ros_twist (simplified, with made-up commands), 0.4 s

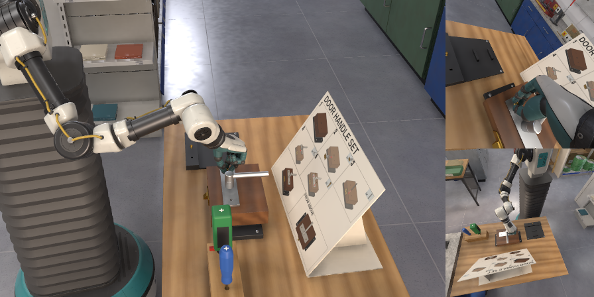R 505 -422 101, -3 -1 -100, 90 44 -3, 1, tips 15 37 124, 24 52 126, 6 54 125, -10 40 63, -21 39 58. Base. Camera 240 -1517 1010, 18 78 -60, 97 -24 -1

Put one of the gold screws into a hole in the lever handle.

twist: {linear: {x: 0.000, y: 0.000, z: -0.012}, angular: {x: 0.00, y: 0.00, z: 0.00}}
gripper: {position: 0.000}
thumb: {thumb_x: 0.000, thumb_y: 0.000, thumb_z: 0.000}
index: {index_x: 0.000, index_y: 0.000, index_z: 0.000}
middle: {middle_x: 0.000, middle_y: 0.000, middle_z: 0.000}
ring: {ring_x: 0.000, ring_y: 0.000, ring_z: 0.000}
little: {little_x: 0.000, little_y: 0.000, little_z: 0.000}
cmd_vel: {linear: {x: 0.000, y: 0.000}, angular: {z: 0.000}}
